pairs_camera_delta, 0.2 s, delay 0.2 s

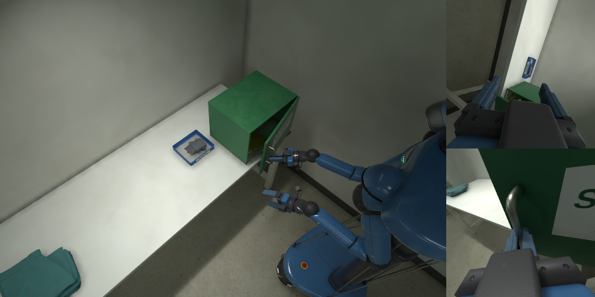R 281 55 1548, -92 7 39, 19 -79 59, 12. L 231 254 1376, -76 -11 64, -39 -72 -58, 85. Base. Camera 2270, 0 -59 -80

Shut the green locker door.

R: position x=-33 y=-16 z=+13 rotation rx=+0.3 ry=+1.7 rz=+1.6 grip=-4 | L: position x=+0 y=+0 z=+0 rotation rx=+0.0 ry=+0.0 rz=+0.1 | base forward=+0 left=+0 turn_left=+0.0
